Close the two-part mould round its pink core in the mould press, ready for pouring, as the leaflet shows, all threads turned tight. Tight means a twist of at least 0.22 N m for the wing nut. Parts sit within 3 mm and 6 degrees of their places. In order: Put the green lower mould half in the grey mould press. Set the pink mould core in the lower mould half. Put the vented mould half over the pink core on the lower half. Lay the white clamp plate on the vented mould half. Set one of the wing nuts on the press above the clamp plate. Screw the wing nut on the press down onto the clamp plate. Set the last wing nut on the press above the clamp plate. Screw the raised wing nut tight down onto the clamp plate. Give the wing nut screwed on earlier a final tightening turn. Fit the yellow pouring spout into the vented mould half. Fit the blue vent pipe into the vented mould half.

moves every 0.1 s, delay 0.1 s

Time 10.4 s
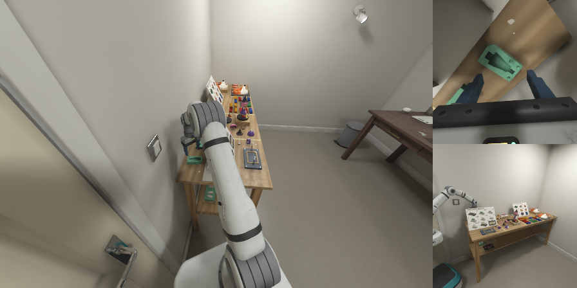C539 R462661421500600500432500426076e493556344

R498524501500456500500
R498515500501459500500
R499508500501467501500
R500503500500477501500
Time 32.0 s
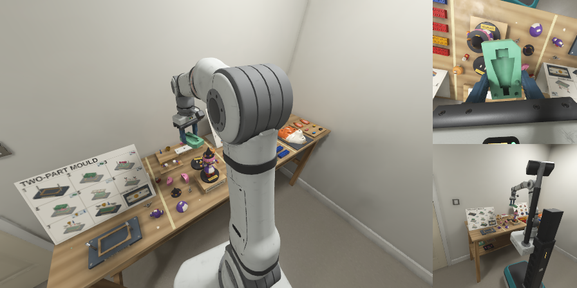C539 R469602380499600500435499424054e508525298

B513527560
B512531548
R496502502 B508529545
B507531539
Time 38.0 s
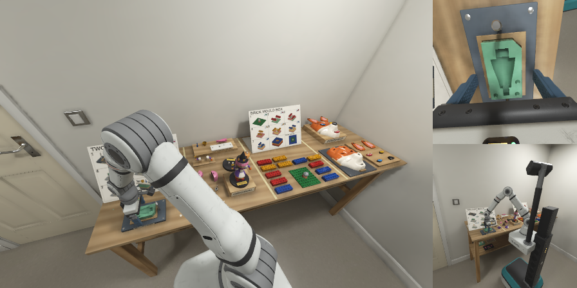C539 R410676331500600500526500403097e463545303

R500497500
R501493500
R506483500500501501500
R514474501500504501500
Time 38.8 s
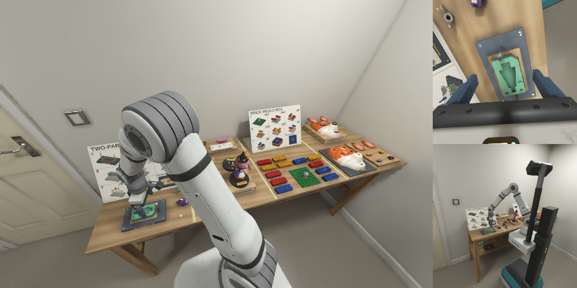C539 R422660336495600502500502400097e477535300

R541478537499548506500
R539482538499548506500
R537486538498548507500
R535488539498548507500
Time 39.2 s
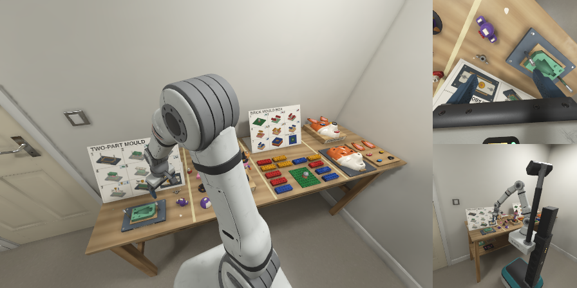C539 R439651351487599506437497423097e493529300

R534490540498547507500
R533491540498547508500
R532493540497547508500
R532494540497547509500
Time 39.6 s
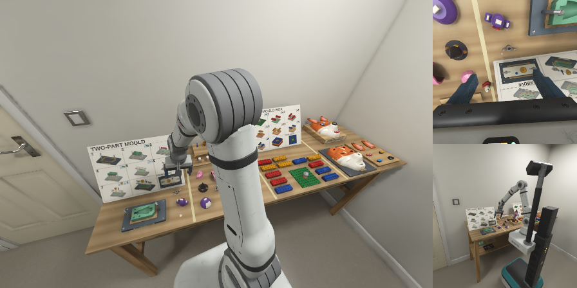C539 R454647368482597513403485480097e501527302

R531495541497547509500
R531496541497547510500
R530497543496547511500
R530499544496547511500
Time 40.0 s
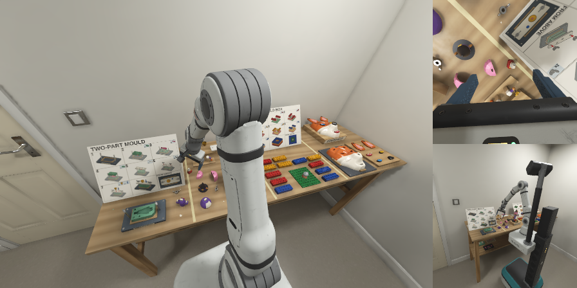C539 R467645385479596521416472546097e506528306

R530500545497547512500
R530501545497546513500
R530501546497546514500
R530502549497546515500
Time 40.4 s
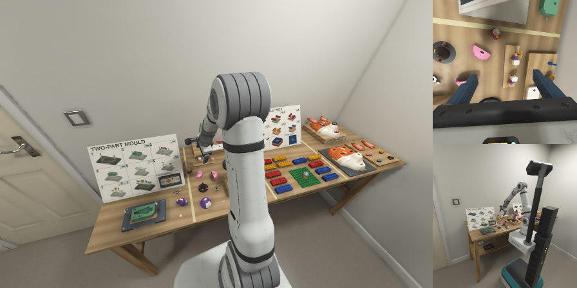C539 R480645403479593530469465588097e510531315

R530505550497545515500
R530507551498545516500
R530509554499544517500
R530511557499544518500
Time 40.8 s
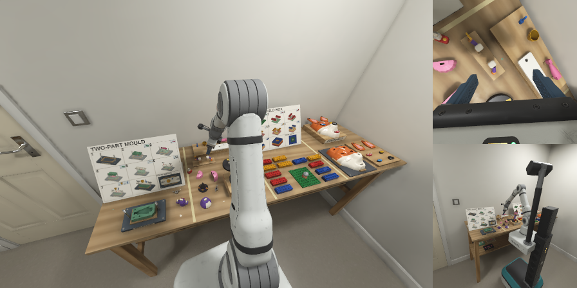C539 R492647424481590540536469588097e513536326

R529515559499542519500
R526518560500540519500
R523522559501536519500
R519524557502531517500
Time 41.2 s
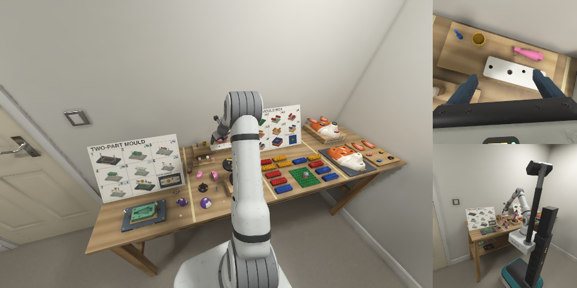C539 R504654449483585549585487551097e517548341

R514524548502521512500
R508521537502511506500
R503515523502504502500
R500509512502501500500
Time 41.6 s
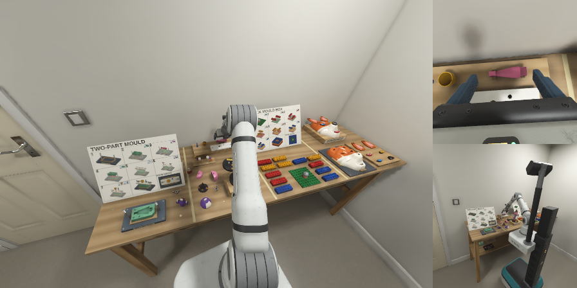C539 R510664467484582555596501526097e520563355

R499503505
hold
hold
hold
hold
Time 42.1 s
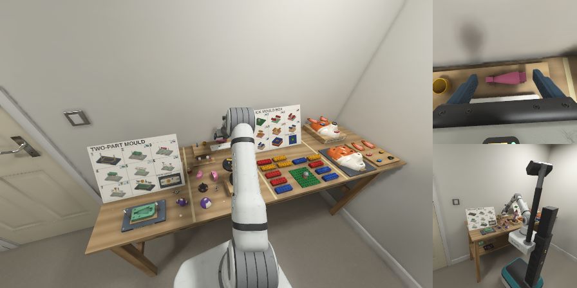C539 R510665469485581557597500526097e520567357

hold
R500503501
R500506502
R500510504501500500500
R499511504
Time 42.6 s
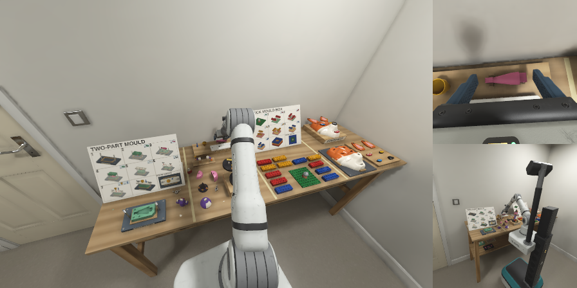C539 R510667469485581557597500526097e520568358

R499510503
R499506502
R500502501
hold
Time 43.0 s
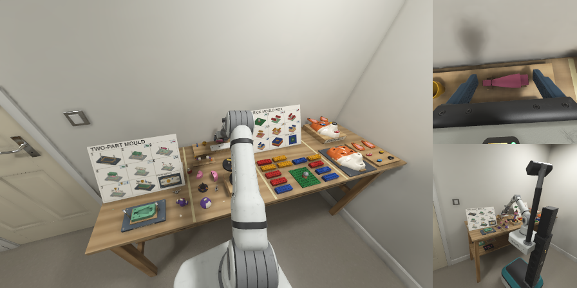C539 R509670471485581557597500526097e520571359

hold
R500500500500500500494
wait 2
R500500500500500500494
hold
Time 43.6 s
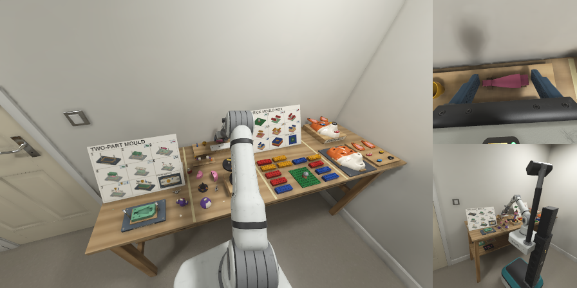C539 R509671471485580557597500526086e520571360

R500499499500500500494
R500499499
R500499500500500500494
hold
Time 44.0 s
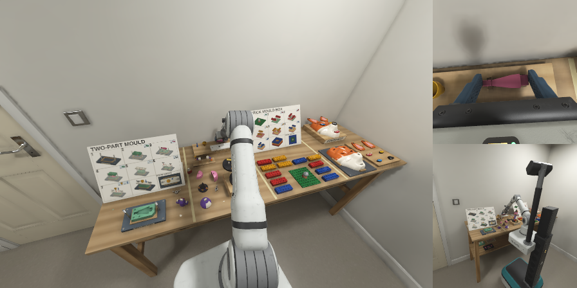C539 R509670471485581557597500526080e520571359

R500500500
R500499499
R500496500500500500494
R499490497
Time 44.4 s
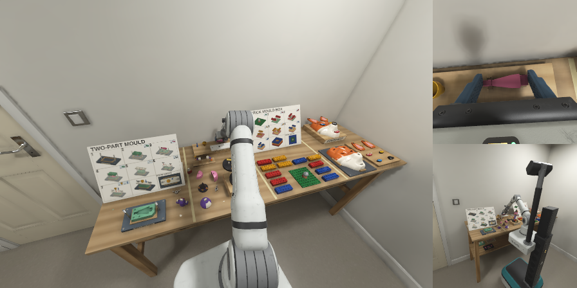C539 R509670471485581557597500526078e520571360

R496482493
R489476481500499501500
R480475466499499502500
R474476453498500504500
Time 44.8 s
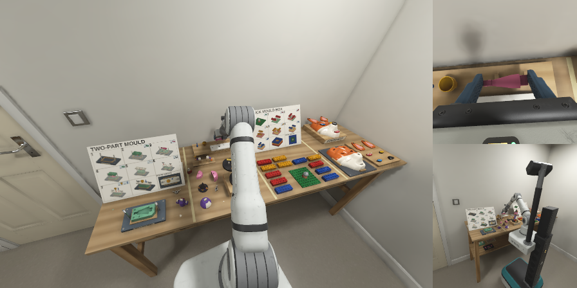C539 R506663465483580557596501527077e519565356

R471478447498500504500
R469480445499499504500
R468481444499498503500
R469481444500499503500
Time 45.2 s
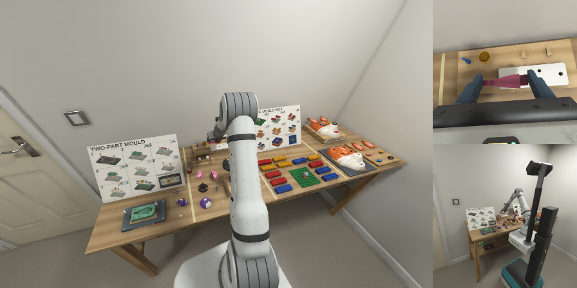C539 R494654444479580556596506527077e514549342

R469482444500499502500
R469484443
R469485443500500501500
R470486443
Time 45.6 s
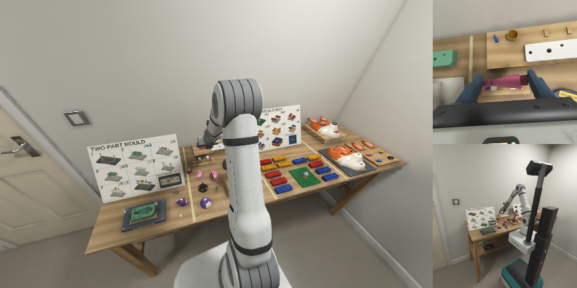C539 R481646421476579556596508528077e510536325

R470487444501501500500
R469489444500501500500
R467492444
R464496446498501500500
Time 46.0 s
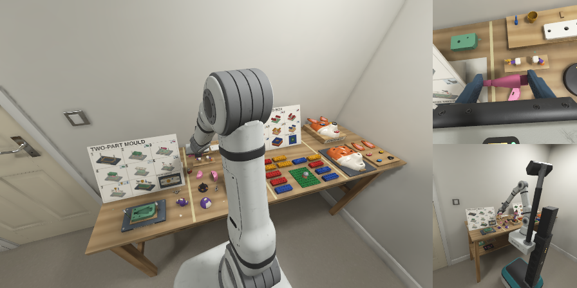C539 R468641398477579557596509527077e507528307

R460500449498502500500
R456503451498502500500
R455504453498501501500
R456504453499501501500
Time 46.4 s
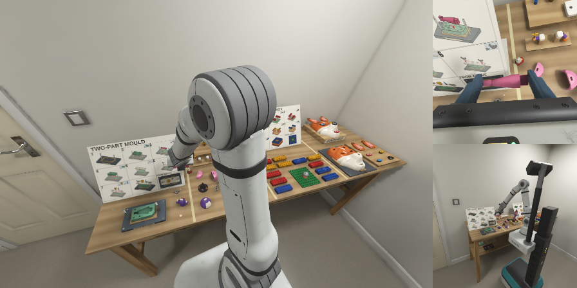C539 R450641377478580557597509524077e504525296

R456504452500501502500
R456505452500501502500
R457506452
R458510452500499501500
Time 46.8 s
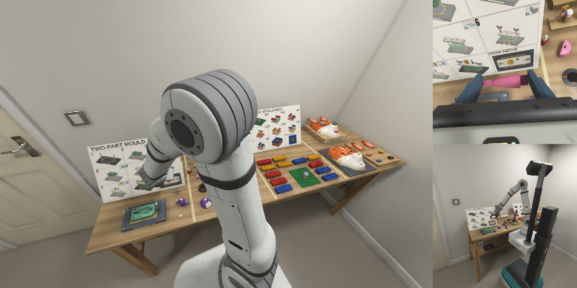C539 R432642357478579557597511522077e497525290

R458514452501498500500
R462522457500497498500
R470533466499498496500
R481538479498498496500
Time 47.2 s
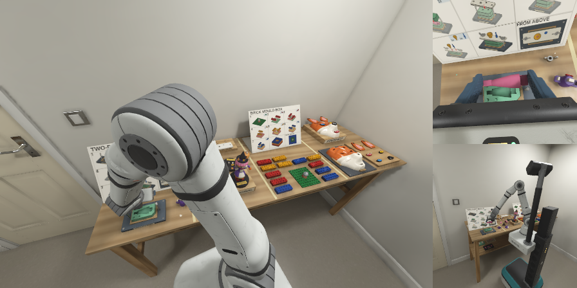C539 R415650338477579557596510525077e485529286

R491535491
R498525498
R501515500500500500500
R501507500
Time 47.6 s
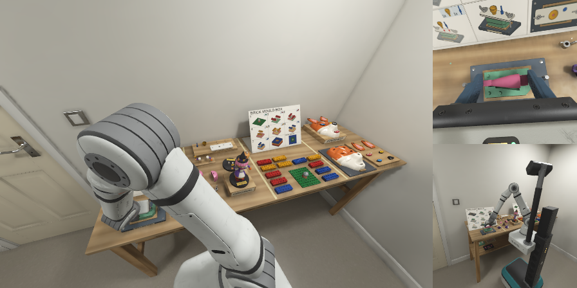C539 R412663334479581555596508526077e471535287

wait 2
R500499500
hold
R499501500
R498503500
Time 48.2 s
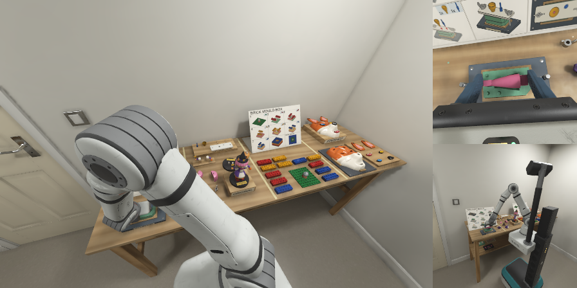C539 R412664334479581555596507526077e470536288

R498505500501499501500
R499506500
R500506499
R500505500
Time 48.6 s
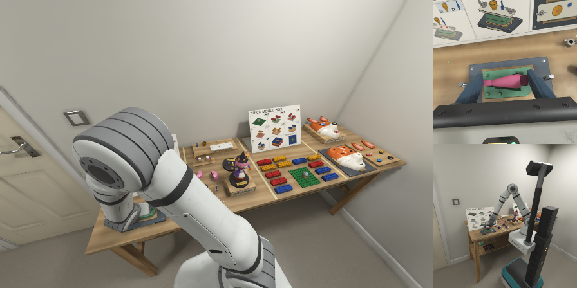C539 R411666334478580556596508527077e468538288

R500504500
R501503501
R501503500500500499500
R501503500500500498500
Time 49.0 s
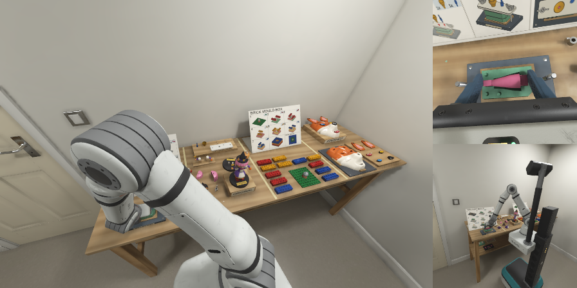C539 R411668334478580556596508527077e466539288

R500504500501500496500
R500504499501500495500
R499504499501500496500
hold
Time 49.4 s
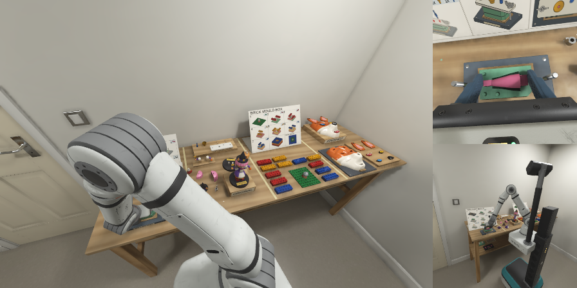C539 R411670334482580557596503527077e464540288

R500500500
hold
hold
R500500500500500500511
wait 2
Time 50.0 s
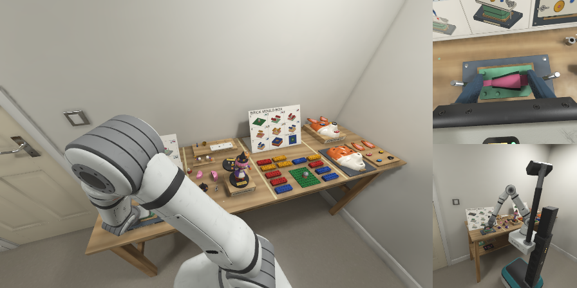C539 R411670334483580557596501527077e464540288

hold
hold
hold
R500498500
R500495499
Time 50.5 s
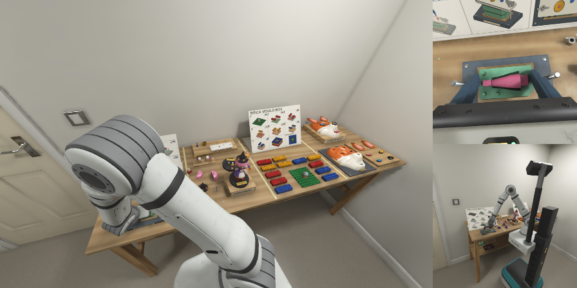C539 R411670334483580557596501527088e464540288

R501487498
R501476496
R505467504499499501500
R511462518498496504500
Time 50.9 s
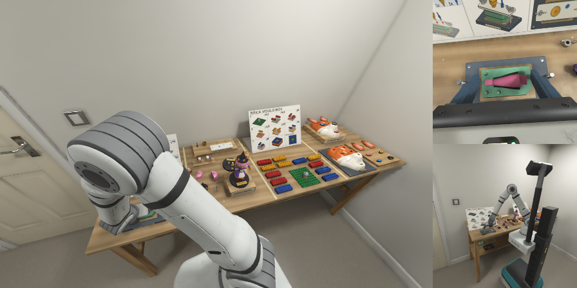C539 R411665333483580557596501527088e468537287

R520462533496491505500
R527466541496486505500
R532470543497481504500
R535474543499477503500
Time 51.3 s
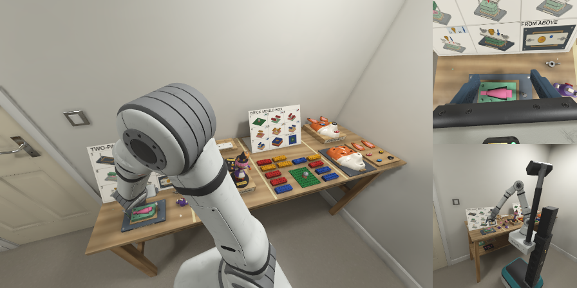C539 R419650344472581551592508538088e487528289

R537477544500474503500
R537480544502472503500
R537483545504471503500
R537486546505471504500
